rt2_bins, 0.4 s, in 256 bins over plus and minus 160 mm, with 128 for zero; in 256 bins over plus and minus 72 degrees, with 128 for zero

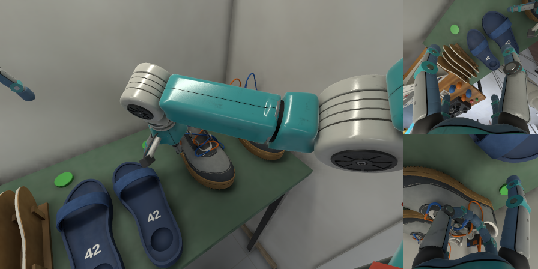R 462 -197 100, 27 -29 -92, 93 -17 33, 0, tips 0 -4 113, 80 0 120, 0 7 114, -84 0 118. L 479 88 312, 0 0 -100, 0 -100 0, 126, tips 0 73 123, 73 0 123, 0 -73 123, -73 0 123. Base. Head -36 44. Camera 142 -48 463, 58 -42 -70, -59 -81 0

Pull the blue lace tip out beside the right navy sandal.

0 128 134 151 139 127 133 255 128 128 128 128 128 128 128 128 128 128 128 128 128 128 128 128 128 128 0 128 128 128 128 128 128 128 128 128 128 128 128 128 128 128 128 128
